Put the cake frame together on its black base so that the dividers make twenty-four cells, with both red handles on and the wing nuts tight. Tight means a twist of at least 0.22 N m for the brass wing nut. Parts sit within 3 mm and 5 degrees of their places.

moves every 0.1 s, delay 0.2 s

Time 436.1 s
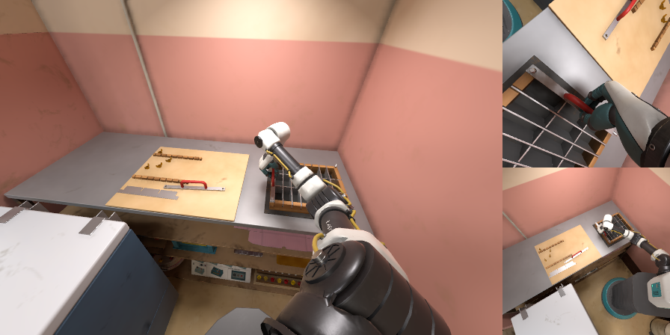C540 R528636402552585510415551512000t515540624i523554625m506553625r490541560l478541554e554599327 E455538

Rm500504500r500500502
Rl500500502
Rr500499501
R500494499r500499501
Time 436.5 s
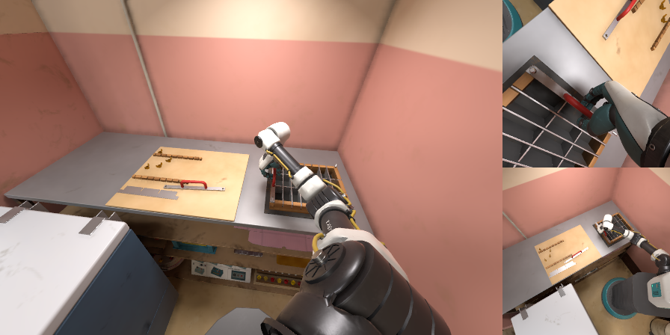C540 R528636402552585510415551512024t515528624i524566625m506566626r490541565l479539558e554599327 E455538

R500486499
R500472498
R500458498
R500459498
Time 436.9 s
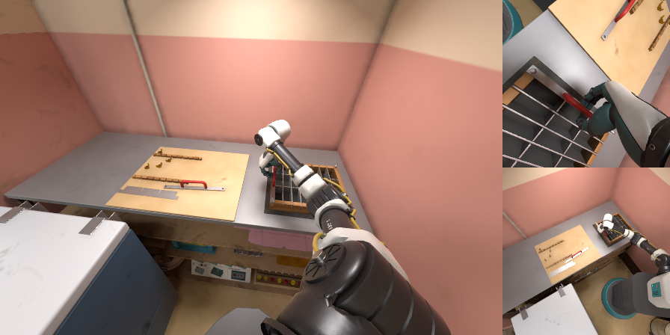C540 R528633402552585510415551512025t515527625i524566625m506567626r490540566l479539560e554598327 E455538

R500475498
hold
hold
hold
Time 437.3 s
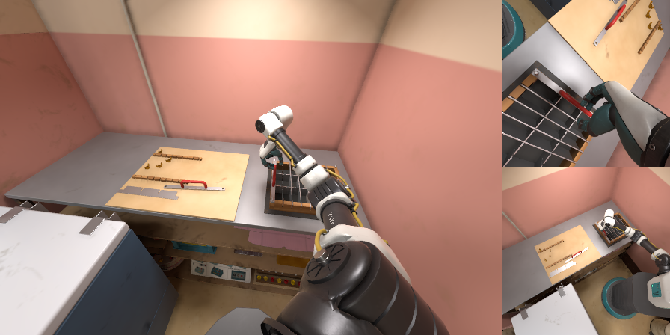C540 R528621402552585510415551512025t515527625i524566625m506567626r490540566l479539560e555593330 E455538

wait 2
Rt500499500i500502501m500499499
Rt500491502i499512503m500492494
Rt500477502i497525502m499479476
Rt500468499i494532498m500479461
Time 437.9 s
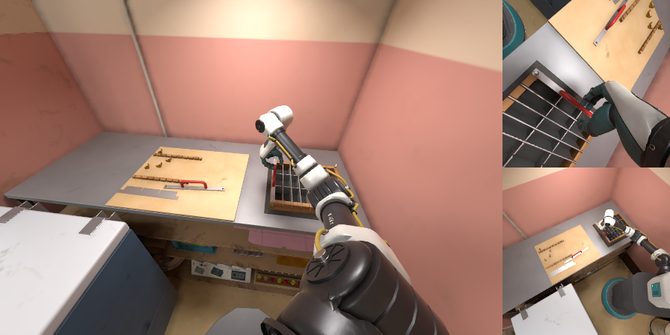C540 R528621402552585510415551512026t515526625i524568626m506566625r490540566l479539560e555593330 E455538

Rt500471497i493525496m500488461
Rm501498479
Rm501499492
Ri499502499m500500495
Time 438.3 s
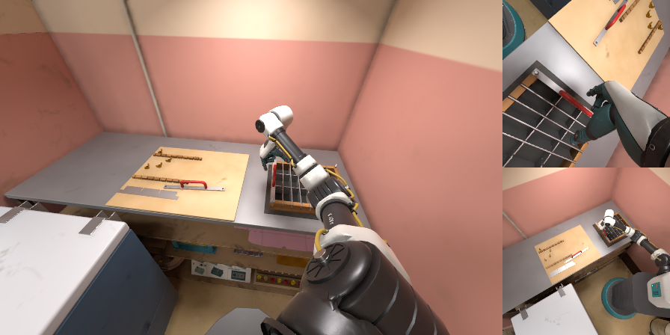C540 R528621402552585510415551512067t515492624i517603625m506543581r490540566l479539560e555593330 E455538

hold
Rm500501498
B501500502
B505502511
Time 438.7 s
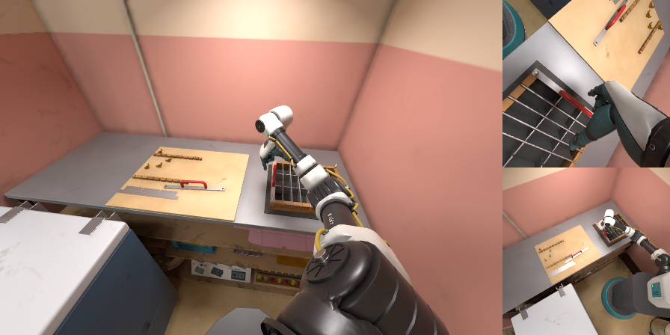C540 R528621402552585510415551512070t515488623i515603625m506543574r490540566l479539560e555593330 E455538

B511506527
B518510543
B524514556
B528516565
